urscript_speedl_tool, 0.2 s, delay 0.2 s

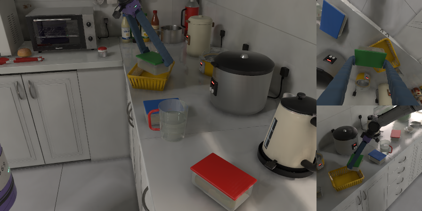R -8 420 1231, 38 87 31, -63 0 77, 153. Camera 595, 0 49 87, 100 0 0

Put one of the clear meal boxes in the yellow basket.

speedl(in_tool([-0.034, 0.076, 0.026, 0.27, -0.02, 0.53]), a=5)
rq_move(63)
